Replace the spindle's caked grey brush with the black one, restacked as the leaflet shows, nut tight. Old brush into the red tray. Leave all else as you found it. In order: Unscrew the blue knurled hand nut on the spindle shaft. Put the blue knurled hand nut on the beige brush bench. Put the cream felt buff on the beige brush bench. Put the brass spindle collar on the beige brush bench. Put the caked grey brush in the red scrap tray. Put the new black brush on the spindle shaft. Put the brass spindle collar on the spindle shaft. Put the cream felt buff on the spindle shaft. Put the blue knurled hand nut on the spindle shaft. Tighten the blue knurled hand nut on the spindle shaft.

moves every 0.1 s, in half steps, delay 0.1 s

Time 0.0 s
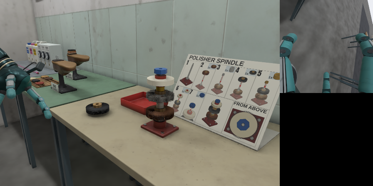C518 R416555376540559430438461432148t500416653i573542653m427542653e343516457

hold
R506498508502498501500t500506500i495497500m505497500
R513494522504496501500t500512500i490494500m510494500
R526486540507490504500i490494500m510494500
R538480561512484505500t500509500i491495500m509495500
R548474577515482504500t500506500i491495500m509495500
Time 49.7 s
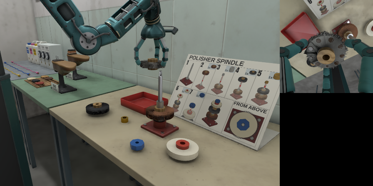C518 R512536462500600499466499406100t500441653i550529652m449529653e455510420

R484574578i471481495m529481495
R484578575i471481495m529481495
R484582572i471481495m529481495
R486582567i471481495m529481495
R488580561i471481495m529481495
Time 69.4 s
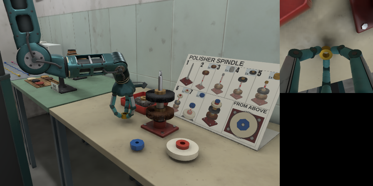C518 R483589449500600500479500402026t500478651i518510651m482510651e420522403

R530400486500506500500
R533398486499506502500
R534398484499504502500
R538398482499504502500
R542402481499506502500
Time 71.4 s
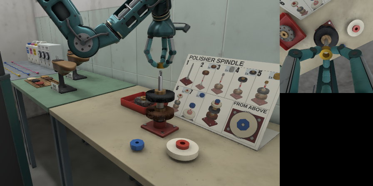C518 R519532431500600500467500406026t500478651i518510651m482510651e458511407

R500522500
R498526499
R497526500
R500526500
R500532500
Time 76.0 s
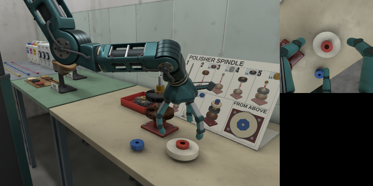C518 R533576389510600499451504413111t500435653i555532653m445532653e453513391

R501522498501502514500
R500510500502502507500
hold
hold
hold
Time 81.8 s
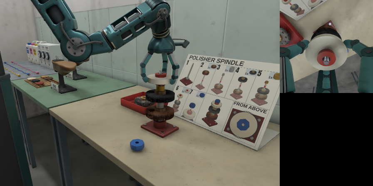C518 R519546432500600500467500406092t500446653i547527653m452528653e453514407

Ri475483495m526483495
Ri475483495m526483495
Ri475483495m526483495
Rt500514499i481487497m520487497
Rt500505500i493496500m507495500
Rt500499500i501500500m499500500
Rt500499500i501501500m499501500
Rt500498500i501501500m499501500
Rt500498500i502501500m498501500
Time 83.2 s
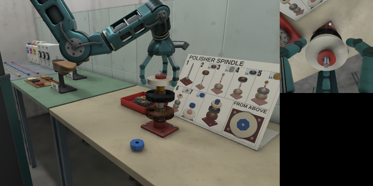C518 R519547432500600500467500406108t500438653i554531653m446531653e452514406

R500484500
R500468500
R500462500
R500464500
R500478500
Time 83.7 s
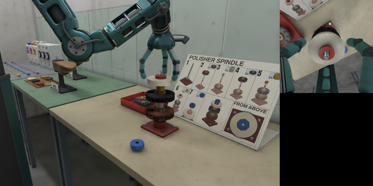C518 R519541432500600500467500406108t500438653i554531653m446531653e454513407

R500492500
hold
hold
R500484500t500506500i498499500m502499500
R498470499t500511500i494496500m507496500
R497466495501500496500t500514500i490494500m510494500
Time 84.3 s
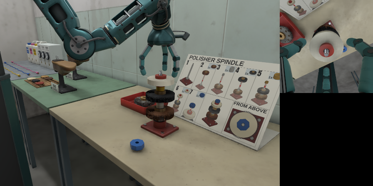C518 R519538432500600500467500406108t500439653i554531653m446531653e456512407

R492470485503500490500t500508500i490494500m510494500
R477482465507502480500t500504500i490494500m510494500
R464496444507502470500t500501500i490494500m510494500
R451512428505500465500t500506500i490494500m510494500
R446524421502500463500t500511500i495497500m504497500
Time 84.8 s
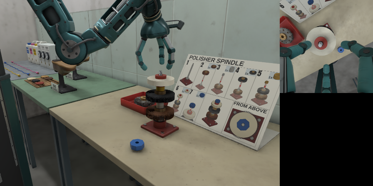C518 R515532425515599504467509406078t500451653i540523653m460523653e448516403

R446542421500502466500i495497500m505497500
R449558424496504473500t500505499i492495498m508495498
R456574431492504485500t500502500i498499500m502499500
R464586444490502497500t500501500
R475598458494502510500
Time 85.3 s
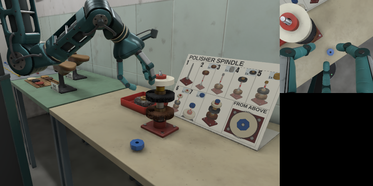C518 R503542406540592503469517407057t500461652i531518652m469518652e415522401

R486606470498502522500m499501500
R494604482498502530500
R499598489499502536500
R501584496500502537500
R501572498502500535500
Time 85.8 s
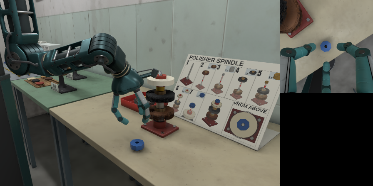C518 R497571397522598499465507407059t500462653i533519653m467519653e416522401

R503552500501500527500
R503534500500500518500
R500516500
hold
hold
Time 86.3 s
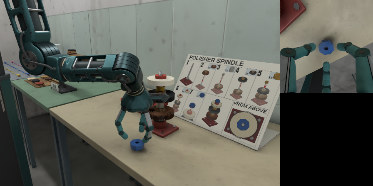C518 R497584397500600500464500407059t500462653i533519653m467519652e427521398

hold
R500510500
R502522501
R502534501
R500540500
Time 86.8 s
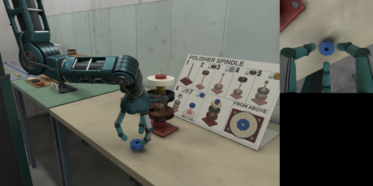C518 R497586397500600500464500407059t500462653i533519653m467519652e427521398

R500534500
R501522498
R500510500
hold
R500500500
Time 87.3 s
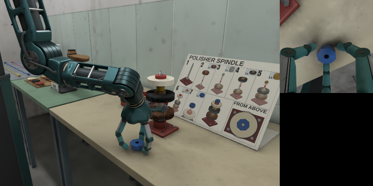C518 R497594397500600500464500407059t500462653i533519653m467519652e429521398

hold
Rt500503500i497498500m502499500
Rt500509500i492495500m507496500
Rt500503500i498499500m502499500
Rt500507498i491495497m509495497
Rt500502500i497499500m502499500
Rt500504500i496498500m504498500
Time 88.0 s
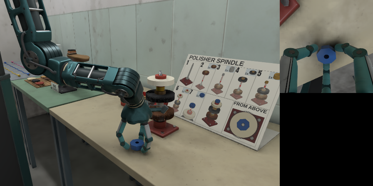C518 R497594397500600500464500407048t500468652i528516652m471516652e429521398

Rt500501500i497498500m502499500
Rt500510496i486492494m514492494
Rt500517493i477487488m523487489
Rt500520491i474485485m526485486
R500498500t500519492i475486486m525486487
R500484500
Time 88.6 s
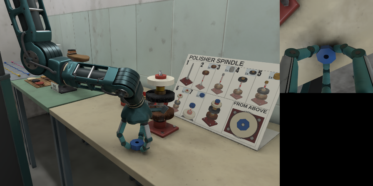C518 R497594397500600500464500407040t500472651i524514651m475515651e429521398

R500466500i476486487
R498438499
R498414496
R498398499
R502394504
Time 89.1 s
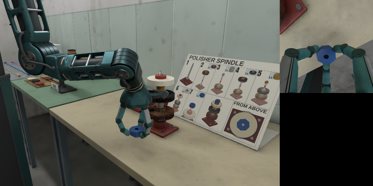C518 R497578396501600500464500407040t500472651i524514651m475515651e427521398

R507392514
R515394523499498502500
R521398534
R528404544502498501500
R533412554
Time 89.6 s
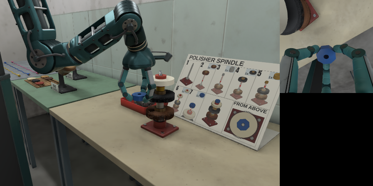C518 R499553401501600499465500406040t500472651i524514651m475515651e433520397

R538420563
R545432574
R550446581500498500500
R550464581
R548478577
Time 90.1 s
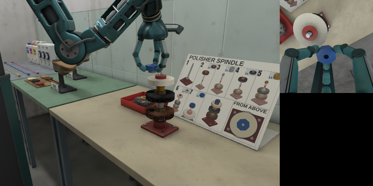C518 R512532421500600500466500406040t500472651i524514651m475515651e451515402

R535496558
R520508535
R508508515
hold
hold
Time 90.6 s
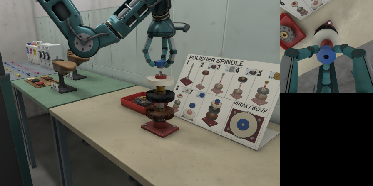C518 R519532432500600500466500406040t500472651i524514651m475515651e458511407

hold
R501506498
R501512498
R498514499
R498514499
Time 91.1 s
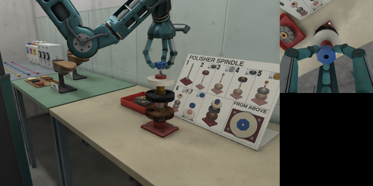C518 R519533432500600500466500406040t500472651i524514651m475515651e458511407

R500516500
R500516500
R500516500
R500512500500506500500
R500508500500538500500
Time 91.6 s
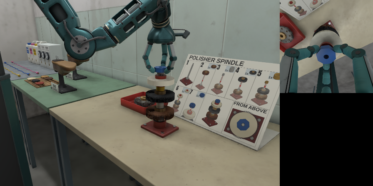C518 R519537432500600500466500406040t500472651i524514651m475515651e456512407

R500504500500574500500
R500504500500592500500
R500504500500588500500
R500500500500556500500
R500496500500522500500
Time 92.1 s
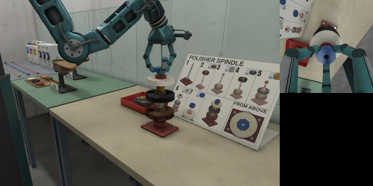C518 R519538432500600500416500446040t500472651i524514651m475515651e450515409

hold
R500496500
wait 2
Rt500509497i487493495m513493495
Rt500499500i499500500m501500500
Ri501500500m499500500
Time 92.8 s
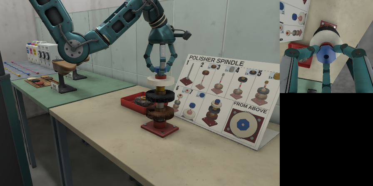C518 R519537431500600500414500449040t500472651i524514651m475515651e449515409

Rt500499500i501501500m499501500
Rt500499500i501501500m499501500
Rt500498500i502501500m498501500
Rt500490500i509505500m492505500
Rt500485500i513508500m488507500
Rt500483500i515509500m486508500
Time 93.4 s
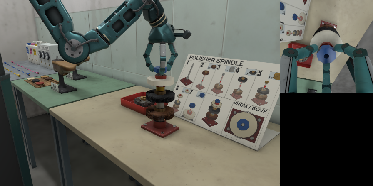C518 R519537432500600500414500450050t500467652i528516652m471517652e449515409

hold
hold
hold
hold
hold
R497498487t500500501
